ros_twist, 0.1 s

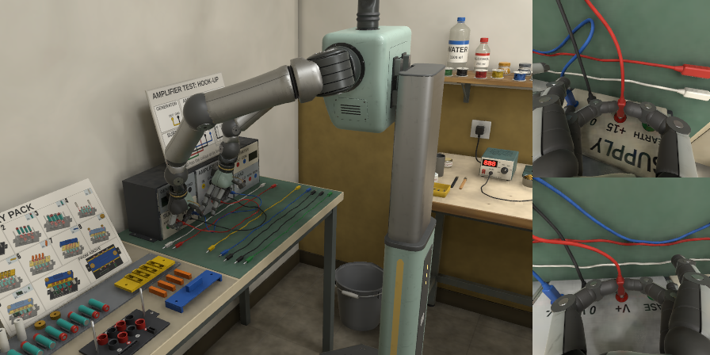R 620 -12 38, 24 3 -97, -1 100 3, 5, tips 0 -13 128, 23 77 145, 0 10 130, -23 77 146. L 635 200 38, 21 -28 -94, 11 96 -27, 5, tips 0 12 128, 23 -78 145, 0 -10 131, -23 -78 145. Base. Camera -407 1434 815, 46 -81 -36, -88 -48 -3

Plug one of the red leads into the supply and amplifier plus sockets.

right_twist: {linear: {x: 0.000, y: 0.000, z: 0.000}, angular: {x: 0.00, y: 0.00, z: 0.00}}
right_gripper: {position: 0.000}
right_thumb: {thumb_x: 0.000, thumb_y: 0.000, thumb_z: 0.000}
right_index: {index_x: 0.000, index_y: 0.000, index_z: 0.000}
right_middle: {middle_x: 0.000, middle_y: 0.000, middle_z: 0.000}
right_ring: {ring_x: 0.000, ring_y: 0.000, ring_z: 0.000}
left_twist: {linear: {x: 0.000, y: 0.000, z: 0.000}, angular: {x: 0.00, y: 0.00, z: 0.00}}
left_gripper: {position: 0.000}
left_thumb: {thumb_x: 0.000, thumb_y: 0.000, thumb_z: -0.010}
left_index: {index_x: 0.000, index_y: 0.000, index_z: 0.000}
left_middle: {middle_x: 0.000, middle_y: 0.010, middle_z: -0.010}
left_ring: {ring_x: 0.000, ring_y: 0.000, ring_z: 0.000}
cmd_vel: {linear: {x: 0.000, y: 0.000}, angular: {z: 0.00}}
